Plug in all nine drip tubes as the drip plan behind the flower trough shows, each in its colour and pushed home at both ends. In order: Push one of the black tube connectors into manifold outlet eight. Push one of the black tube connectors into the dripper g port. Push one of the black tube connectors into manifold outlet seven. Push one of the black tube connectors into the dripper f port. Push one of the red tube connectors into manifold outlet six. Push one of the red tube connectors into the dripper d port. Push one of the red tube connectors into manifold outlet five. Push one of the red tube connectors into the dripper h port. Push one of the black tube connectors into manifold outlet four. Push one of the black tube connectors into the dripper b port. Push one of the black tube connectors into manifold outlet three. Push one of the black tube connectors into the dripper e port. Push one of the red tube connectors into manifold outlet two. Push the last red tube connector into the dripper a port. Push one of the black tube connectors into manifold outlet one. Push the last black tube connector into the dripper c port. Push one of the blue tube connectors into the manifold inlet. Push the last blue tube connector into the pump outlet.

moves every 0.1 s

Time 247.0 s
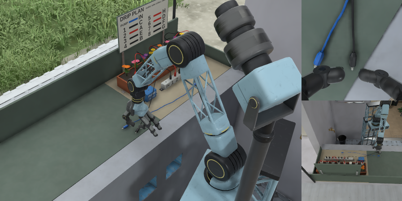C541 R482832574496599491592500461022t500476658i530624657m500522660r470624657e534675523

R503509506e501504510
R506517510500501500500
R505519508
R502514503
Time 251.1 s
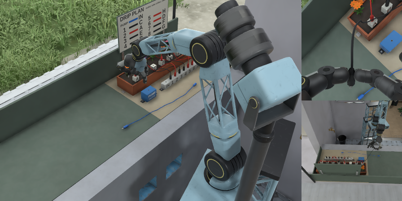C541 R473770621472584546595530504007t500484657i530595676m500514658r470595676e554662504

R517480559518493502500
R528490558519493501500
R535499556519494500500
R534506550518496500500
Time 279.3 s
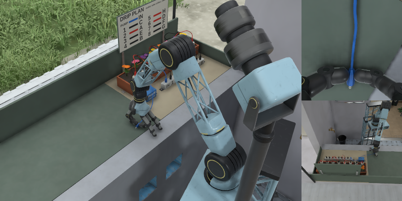C541 R484841585496599491588499452007t500483656i530622659m500513658r470616664e526683530

Ri500492506r500492506
Ri500492506m500476485r500492505
Rr500492505
R500496502
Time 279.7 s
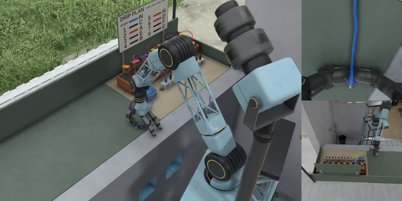C541 R484841585497599490588498452007t500484657i530619661m500513659r470612667e526683530

R501486504501500502500i500492506r500492505
R503474507505499504500i500492505r500492505
R505463508511497507500i500492505r500492505
R506456510516495510500i500492505r500492504
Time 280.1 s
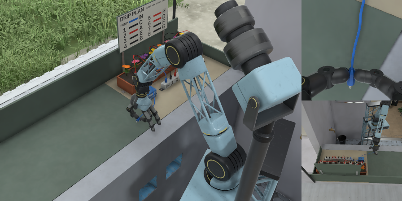C541 R485829589490599501589509456007t500484657i530609668m500513659r470602673e532677524

R508454513518493511500i500493504r500493503e542469469
R509457520520492510500i500493504e541475473
R510463527520491509500i500494504r500496502
R509470531520490507500
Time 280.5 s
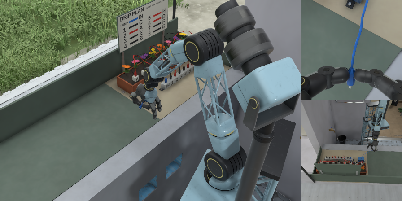C541 R489812598475593526591532473007t500484657i530602672m500513659r470596676e549666512

R509475534520490506500i500495503r500498501
R509481533520491504500i500493503
R509487531518492501500
R507491528517493500500
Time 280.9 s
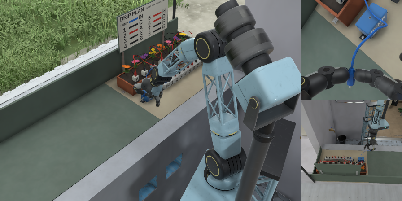C541 R492805612467583546592539495007t500484657i530595676m500513659r470594676e558664512

R505493529518494499500
R507492532521494498500
R506494532523495496500
R506496531523496495500
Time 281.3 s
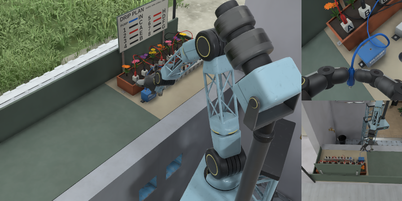C541 R495801626466567565593534514007t500484657i530594676m500513659r470594676e560666517

R505498530523498494500e475510512
R505500530524500494500e471513516
R504503528524501493500
R504506526524502494500
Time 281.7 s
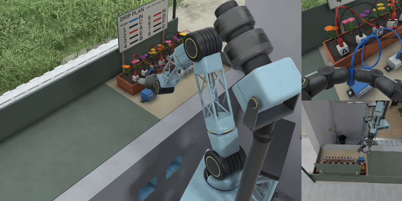C541 R498800639470546584595518524007t500484657i530594676m500513659r470594676e550671524

R503511523524503495500
R501516519523504495500
R500520515522504496500
R498523510519504498500
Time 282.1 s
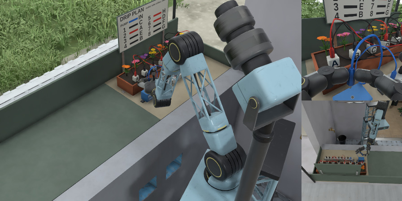C541 R499806647476520595597503523007t500484657i530594676m500513659r470594676e536683538

R499525508515503499500
R498525507
R498520505
R499511502
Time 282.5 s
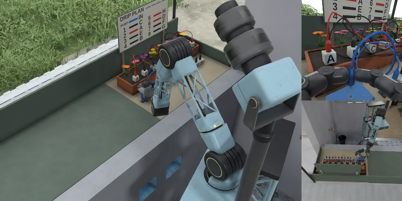C541 R498814649478511597598500522007t500484657i530594676m500513659r470594676e527696548

hold
hold
hold
hold
R500501500500500499500
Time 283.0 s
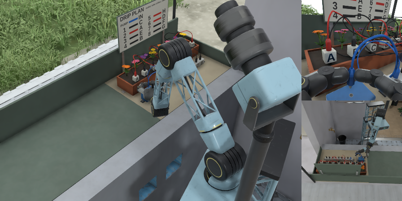C541 R498815649478510597598500522007t500484657i530594676m500513659r470594676e526697549

R501504498501500498500
R502508497501500497500
R502509497501500498500
R501508499
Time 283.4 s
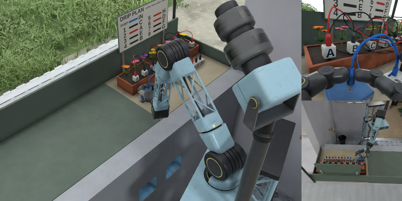C541 R499818648479510597598497522007t500484657i530594676m500513659r470594676e525699550

R500507500t500516491m500474484
R499506500
R500505500
R500504500
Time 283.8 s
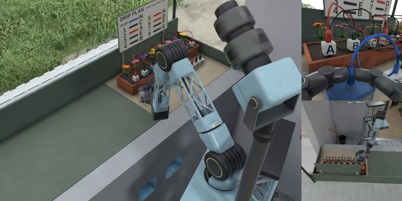C541 R499820649479510597598497522006t500484657i530594676m500513659r470594676e523702552

R500503500
hold
hold
R500505500
R500507500
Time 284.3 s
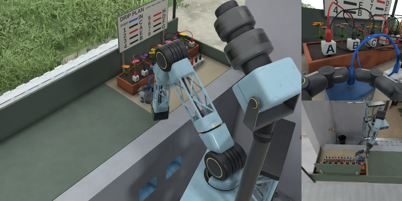C541 R499820649479510597598497522006t500484657i530594676m500513659r470594676e523702552

R500509500
R500509499
R500510499
R500511500
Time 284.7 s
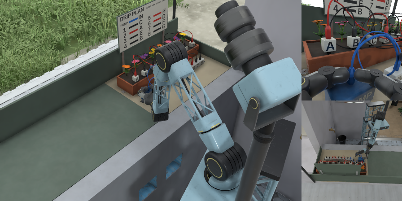C541 R499822648479509597598497522006t500484657i530594676m500513659r470594676e522704553

hold
hold
R500502500
R500498500
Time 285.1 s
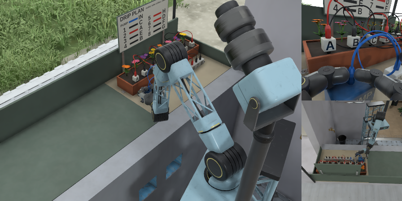C541 R499822649479510597598497522006t500484657i530594676m500513659r470594676e523704553

R500497500
hold
hold
R500500500
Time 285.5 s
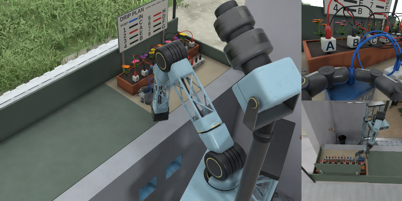C541 R499822649479510597598497522006t500484657i530594676m500513659r470594676e523703553

R500501500i500501500m500474483r500501500
Rt500511494i500508497m500481489r500508496
Rt500500499i500520489m500496497r500519489
R500500500t500493501i500522487m500507500r500522486
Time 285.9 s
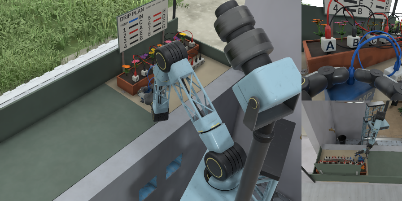C541 R499822649479510597598497522008t500483657i530606670m500514660r470605671e523704553

R500499500t500492502i500519487m500509501r500520487
R500498500t500492502i500514489m500509501r500513491
R500498498t500495501m500505501r500508493
R502496489t500499499m500501500r500505496
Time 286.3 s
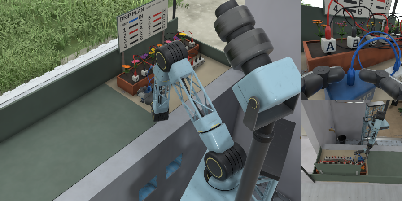C541 R499822648479510597598497522024t500475658i530623658m500522660r470622659e523703553

R505492479
R507482468497503499500t500501500
R508474462494505499500t500499500m500501500e507462462
R507468464492506499500t500495500m500505500e509456451
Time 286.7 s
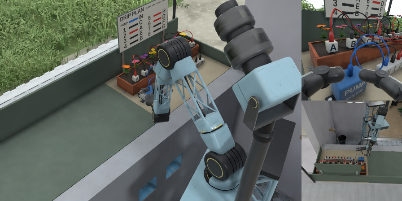C541 R502813634483515597598497518023t500476658i530624657m500522660r470625657e525693543

R506467471491507499500t500492500m500508500
R505466476491508499500t500492500
R507462478492505500500m500505500
R508458479494502500500
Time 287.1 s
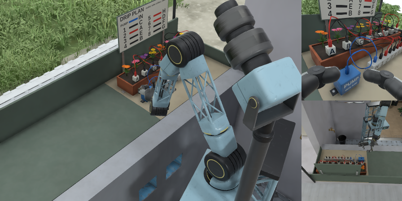C541 R504799624490526596599498511038t500468657i530624657m500530660r470625657e534676523

R510456481496500500500
R510455484498498500500
R510455488500496501500
R510463491
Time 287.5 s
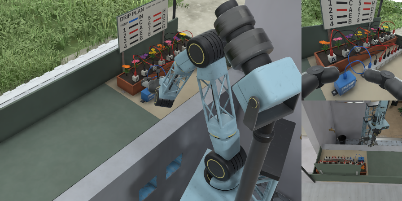C541 R509780618487528595599499514040t500467658i530624657m500531660r470625657e551663505

R507474494
R502487497
hold
hold
